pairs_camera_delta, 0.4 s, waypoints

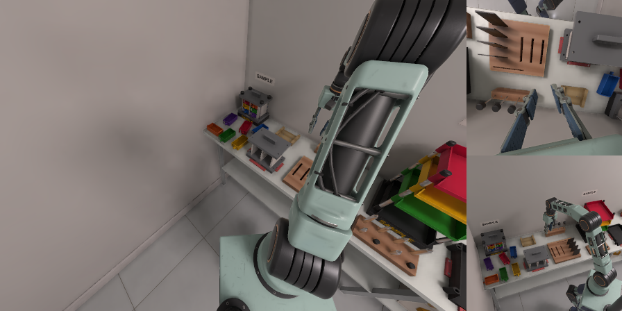R 375 -115 693, 0 63 77, -93 -29 24, 37. Base. Camera 647, 0 -63 -78

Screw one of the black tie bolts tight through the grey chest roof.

position x=+84 y=-11 z=+18 rotation rx=-0.1 ry=+14.4 rz=+16.9 | base forward=+0 left=+0 turn_left=+0.0
